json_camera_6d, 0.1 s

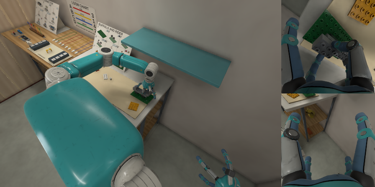R 292 290 564, -10 -35 93, 86 45 26, 126, tips 0 -73 123, 72 0 123, 0 72 123, -72 0 123. L 40 -12 984, -11 59 80, -63 58 -52, 25, tips 0 18 121, 75 0 122, 0 -20 122, -75 0 122. Base. Camera 827, 7 -64 -76
{"right": {"position": [0.292, 0.290, 0.564], "rotation": [0.505, -0.824, -0.257, 0.858, 0.446, 0.255], "gripper": 0.126, "thumb": [0.000, -0.073, 0.123], "index": [0.072, 0.000, 0.123], "middle": [0.000, 0.072, 0.123], "ring": [-0.072, 0.000, 0.123]}, "left": {"position": [0.040, -0.012, 0.984], "rotation": [0.772, 0.559, -0.303, -0.625, 0.584, -0.517], "gripper": 0.025, "thumb": [0.000, 0.018, 0.121], "index": [0.075, 0.000, 0.122], "middle": [0.000, -0.020, 0.122], "ring": [-0.075, 0.000, 0.122]}, "base": [0.000, 0.000, 0.000]}

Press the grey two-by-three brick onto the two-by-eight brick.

{"right": {"position": [0.292, 0.290, 0.564], "rotation": [0.505, -0.824, -0.257, 0.858, 0.446, 0.255], "gripper": 0.126, "thumb": [0.000, -0.073, 0.123], "index": [0.072, 0.000, 0.123], "middle": [0.000, 0.072, 0.123], "ring": [-0.072, 0.000, 0.123]}, "left": {"position": [0.040, -0.007, 0.988], "rotation": [0.772, 0.559, -0.302, -0.626, 0.584, -0.517], "gripper": 0.010, "thumb": [0.000, -0.007, 0.105], "index": [0.075, 0.000, 0.122], "middle": [0.000, 0.016, 0.096], "ring": [-0.076, 0.000, 0.121]}, "base": [0.000, 0.000, 0.000]}
